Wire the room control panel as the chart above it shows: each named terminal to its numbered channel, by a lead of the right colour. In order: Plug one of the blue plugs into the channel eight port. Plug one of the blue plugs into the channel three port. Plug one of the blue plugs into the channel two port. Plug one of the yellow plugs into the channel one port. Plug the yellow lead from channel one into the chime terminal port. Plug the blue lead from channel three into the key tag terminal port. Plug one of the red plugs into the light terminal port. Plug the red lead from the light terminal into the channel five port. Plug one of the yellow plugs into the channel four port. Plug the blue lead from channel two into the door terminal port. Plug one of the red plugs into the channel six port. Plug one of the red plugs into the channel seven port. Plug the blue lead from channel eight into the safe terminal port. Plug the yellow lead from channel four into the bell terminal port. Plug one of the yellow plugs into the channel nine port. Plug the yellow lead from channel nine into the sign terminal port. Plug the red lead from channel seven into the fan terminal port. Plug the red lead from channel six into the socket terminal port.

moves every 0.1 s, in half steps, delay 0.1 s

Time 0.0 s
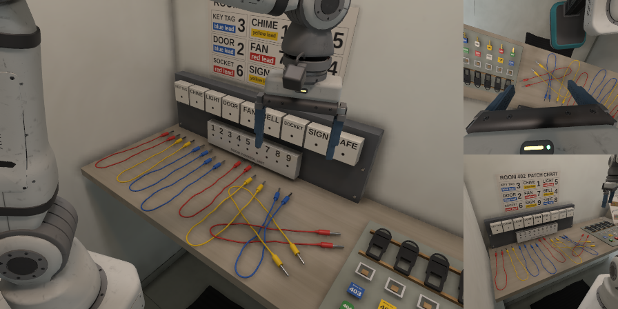C532 R528568363499600500404499529110e439498342

hold
R500504500
R500514500e500514500
R500528500e500530500
R500540500e500542500
R500550500e500544500
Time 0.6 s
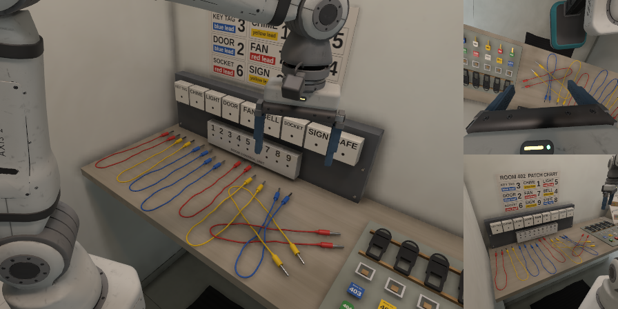C532 R528572363499600500404499529110e439500342

R500554500e501544501
R500550500e500544500
R500544500e500544500
R500542500e500544500
R500542500e500544500
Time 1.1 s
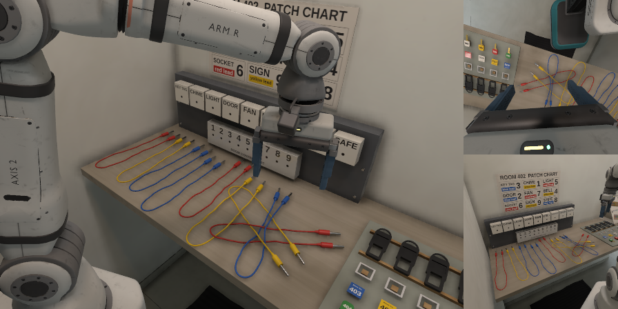C532 R528585363500600500404499529110e440512342

R500544500e500544500
R500542500e500544500
R500542500e500544500
R500542500e500544500
R500544500e500544500
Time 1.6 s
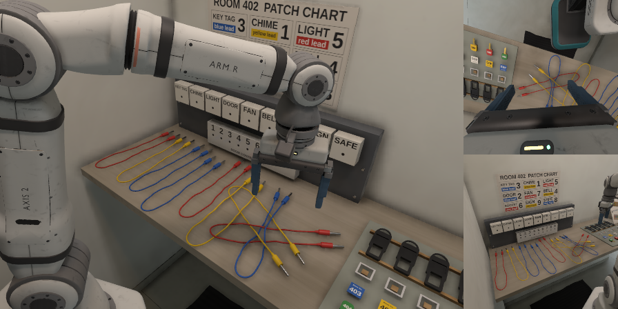C532 R528596363499600500404499529110e440523342

R500538500e499544499
R500528500e497540500
Re497524500
hold
hold
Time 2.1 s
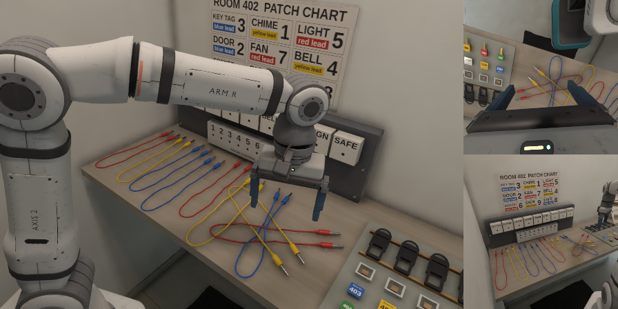C532 R528603363500600500404499529110e439533342

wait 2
E500499
E503485
E508460
E513438
E514434
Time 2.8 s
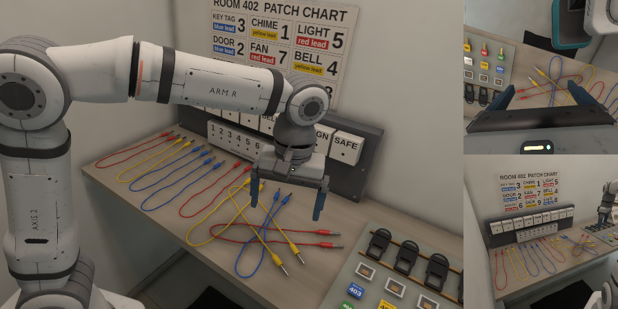C532 R528603363500600500404499529110e439533342

E511451
hold
hold
hold
hold
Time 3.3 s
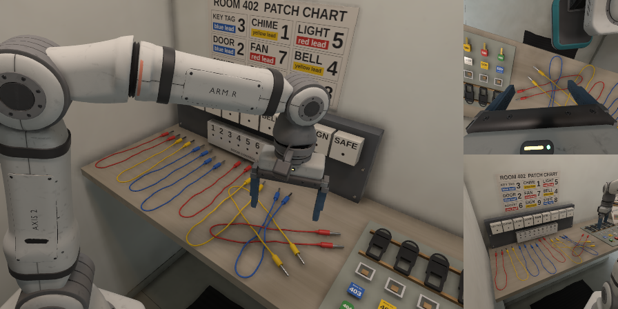C532 R528603363500600500404499529110e439533342

hold
hold
R502504522504504499460
R505510547509508495460
R507518579517512492460
R509520598520516489460
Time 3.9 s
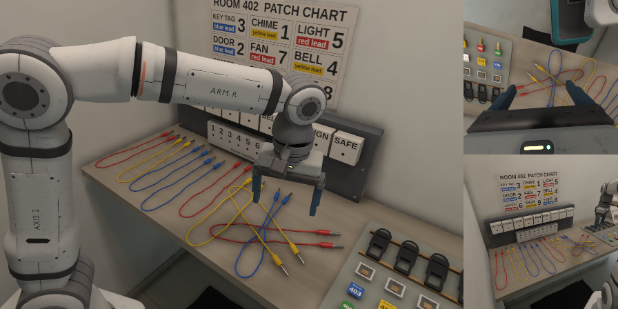C532 R529605370502600504405500532099e440533343

R511522609524518488460
R512524614524520488460
R512524614524520488460
R512524611524520488460
R513530600524518488468
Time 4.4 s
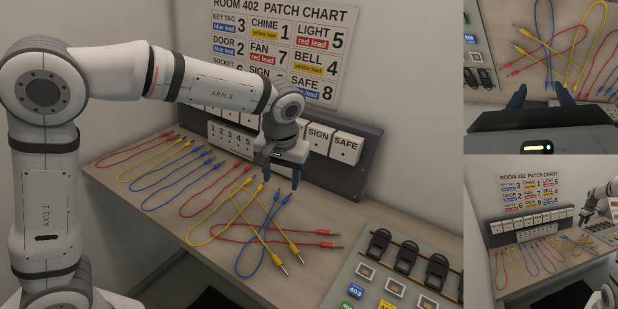C532 R532611398514597522412502548054e442533347

R512536582522516490500
R512540557518514491500
R511538532512510493500
R507524512
R503508503504502499500
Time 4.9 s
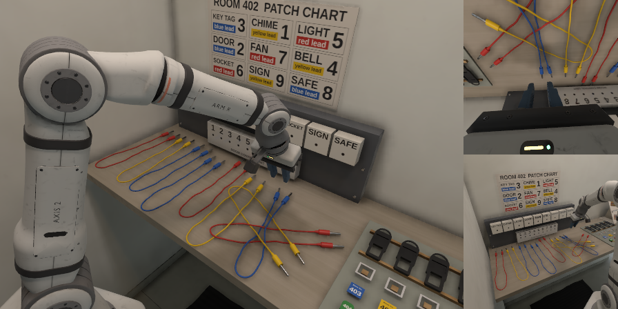C532 R535620413524591533419500558026e445535351

R500500500
hold
hold
R506522508500498500494
R512544518
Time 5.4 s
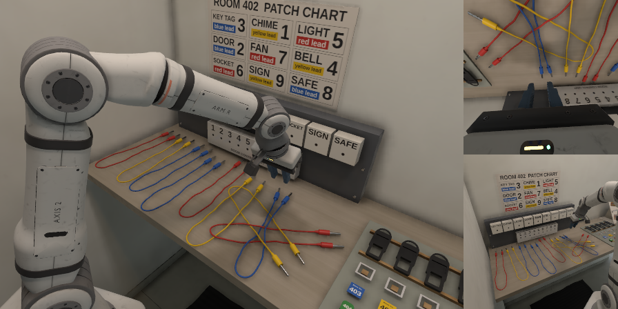C532 R535620414525591535419500558026e445535351

R522574531500498500500
R526590538502498499500
R526596538
R524590537502498499500
R520572528
